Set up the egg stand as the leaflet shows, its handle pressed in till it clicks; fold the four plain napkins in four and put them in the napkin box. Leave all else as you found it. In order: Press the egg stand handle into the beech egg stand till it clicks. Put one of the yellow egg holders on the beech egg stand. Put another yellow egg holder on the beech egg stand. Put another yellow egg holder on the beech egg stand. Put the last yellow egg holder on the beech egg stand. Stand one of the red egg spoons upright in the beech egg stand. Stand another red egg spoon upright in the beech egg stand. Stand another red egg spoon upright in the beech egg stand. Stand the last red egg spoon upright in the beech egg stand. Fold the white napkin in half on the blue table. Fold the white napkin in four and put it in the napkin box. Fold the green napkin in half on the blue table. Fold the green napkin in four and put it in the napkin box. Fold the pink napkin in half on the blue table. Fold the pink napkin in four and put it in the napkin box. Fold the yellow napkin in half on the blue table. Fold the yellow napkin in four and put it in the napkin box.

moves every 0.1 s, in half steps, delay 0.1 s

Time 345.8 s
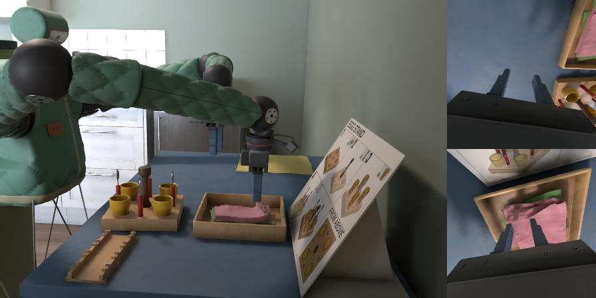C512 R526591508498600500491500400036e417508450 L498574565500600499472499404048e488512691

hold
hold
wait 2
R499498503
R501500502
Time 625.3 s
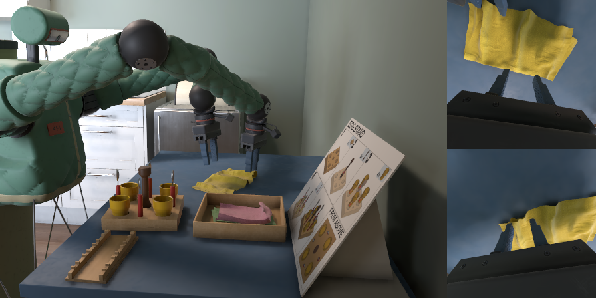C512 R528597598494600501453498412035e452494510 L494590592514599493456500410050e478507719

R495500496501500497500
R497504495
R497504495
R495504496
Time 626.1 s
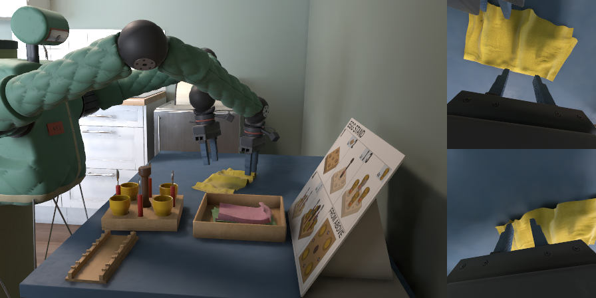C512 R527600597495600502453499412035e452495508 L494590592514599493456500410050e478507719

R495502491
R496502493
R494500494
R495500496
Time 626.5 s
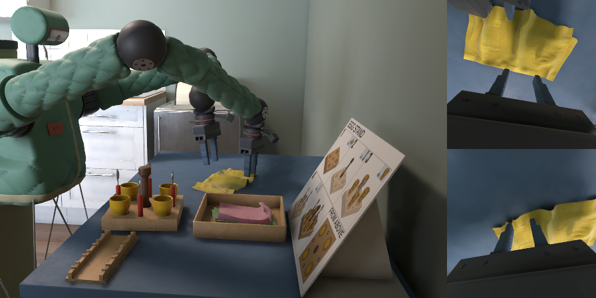C512 R526601595495600502453499412035e451495507 L494590592514599493456500410050e478507719

hold
R498498496
hold
hold
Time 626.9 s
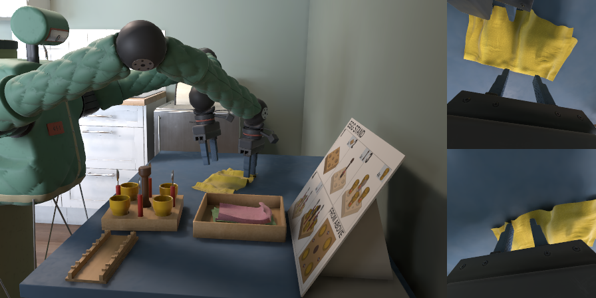C512 R526601595495600502453499412035e451495507 L494590592514599493456500410050e478507719

hold
R496500497
R494502494
R493504492
R495506491
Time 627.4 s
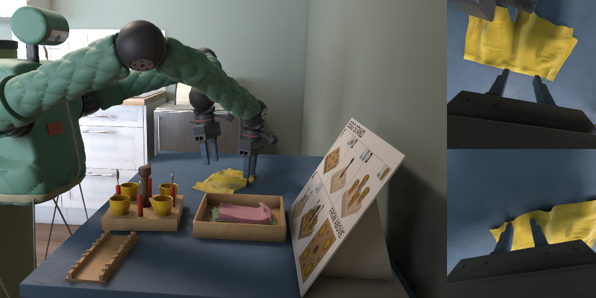C512 R526602594495600502453499412035e451495506 L494590592514599493456500410050e478507719

R494508494
R495506496
R496504497
hold
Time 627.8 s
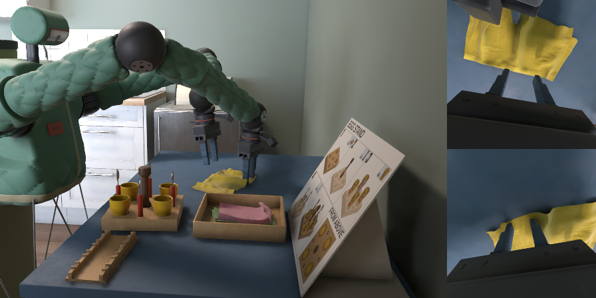C512 R525604593495600502453499412035e451496505 L494590592514599493456500410050e478507719

R497500499
hold
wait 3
R497500499
R497504499
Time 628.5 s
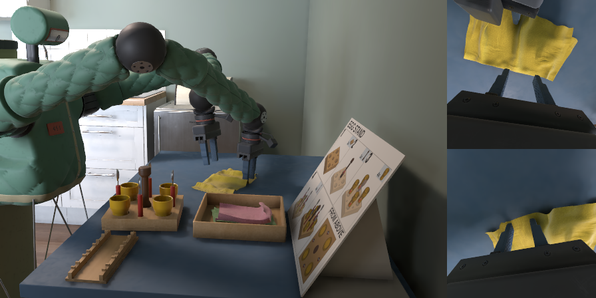C512 R525604593495600502453499412035e451496505 L494590592514599493456500410050e478507719

R497504499
R499506498
hold
hold
R496504497
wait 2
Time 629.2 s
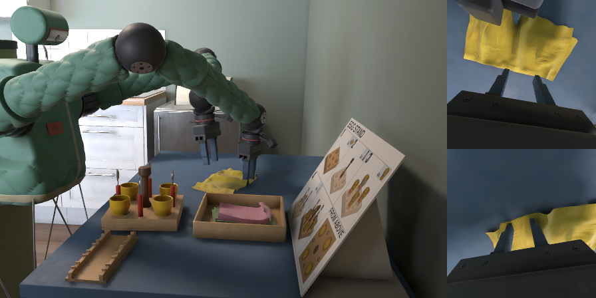C512 R525604593496600502453500412035e451497505 L494590592514599493456500410050e478507719

hold
R497504499500500500500
R497504499502500499500
hold
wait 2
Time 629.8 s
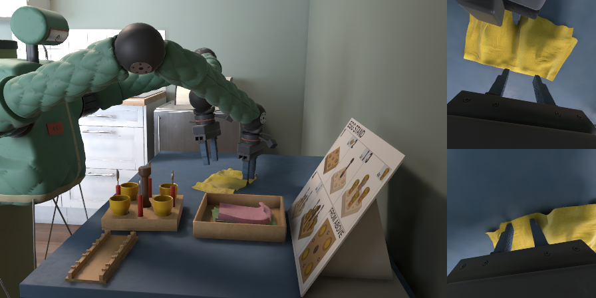C512 R525604593496600503453501412035e451497504 L494590592514599493456500410050e478507719

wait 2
R497504499500500500507
R499504503
R501504506500500500514
R501504506
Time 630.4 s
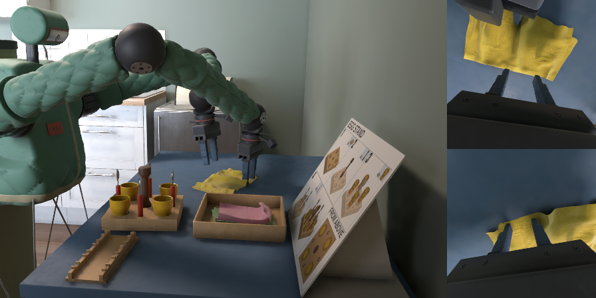C512 R526604594496600503453501412048e451497505 L494589592514599493456500410050e478507719

R501502506500500500508
R501502506
R501504506500500500507
R501502506
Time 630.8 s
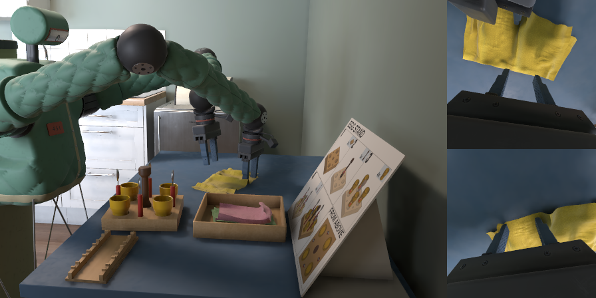C512 R526604595497600503453501412062e452497506 L494590592514599493456500410050e478507719

R501502506500500500507
R501502506
R500502504
hold
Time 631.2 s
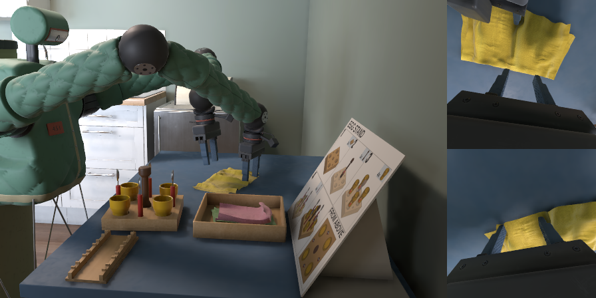C512 R527604597497600503453501412068e453498508 L494590592514599493456500410050e478507719

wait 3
R499504498
R500504500502500499508
R500504504
R501504506500500500513
R501504506
R500502504
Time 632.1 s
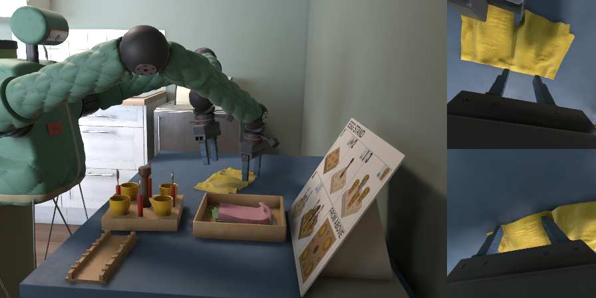C512 R528604598496600502453500412082e453498509 L494590592514599493456500410050e478507719

hold
hold
hold
R497496499
R497494499502500499497
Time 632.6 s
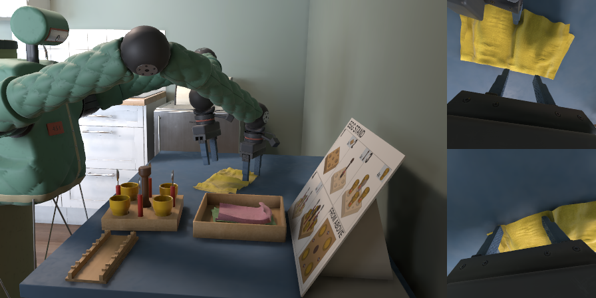C512 R528604598496600503453501412082e453498509 L494590592514599493456500410050e478507719

R497484499502500499496
R498474496502498499504
R498470492
R499474485500500500495
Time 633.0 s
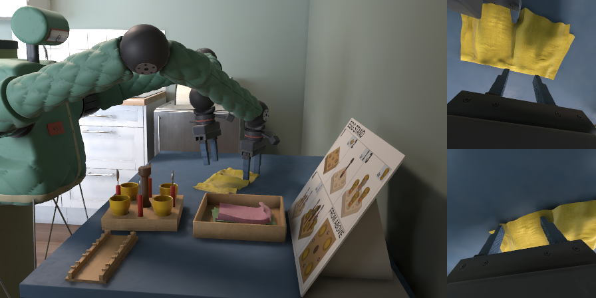C512 R528601598497600503454502411076e452496507 L494589592514599493456500410050e478507719

R502480474
R504486466499500498493
R504488461
R501488465499500498493
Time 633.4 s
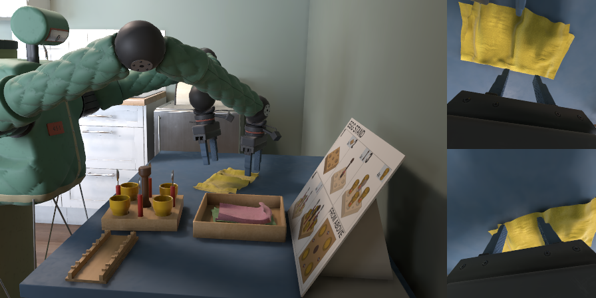C512 R529598592497600503454501411064e450495503 L494590592514599493456500410050e478507719

R502488462
R503488464499500498495
R502490467
R502490470
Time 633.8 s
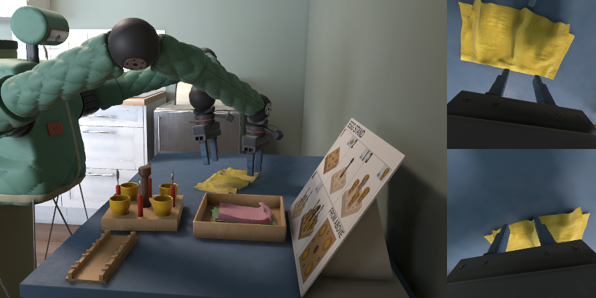C512 R530596584498600502454501411052e447494498 L494589592514599493456500410050e478507719

R500492479
R500494488
R499496494
hold
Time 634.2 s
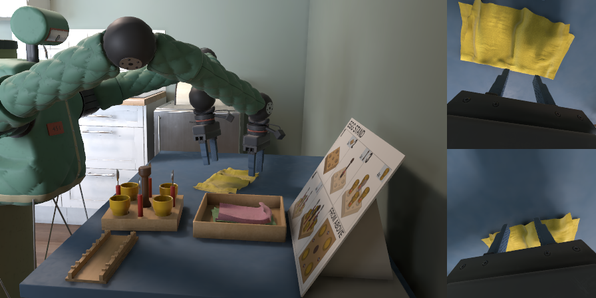C512 R530595581498600502454501411052e447494496 L494589592514599493456500410050e478507719

hold
hold
L504498498499500498500
L507500496497500495497
L515504494497500490500
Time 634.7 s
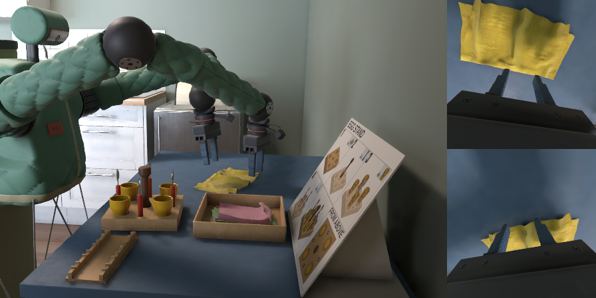C512 R530595581498600502454501411052e447494496 L494590592515598492456499410050e478508719

L523508492494502485500
L532508492490502482500
L535510490489502481496
L537510489490502478500e505518502
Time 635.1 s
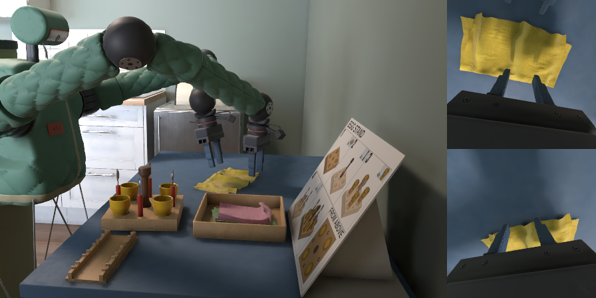C512 R530595581498600502454501411052e447494496 L500592591525596487455499410043e478510720

L537510489490502478500e505518502
L538508490490502478500e505520502
L538510490488502479495e505526502
R497498499 L535510490488500479500
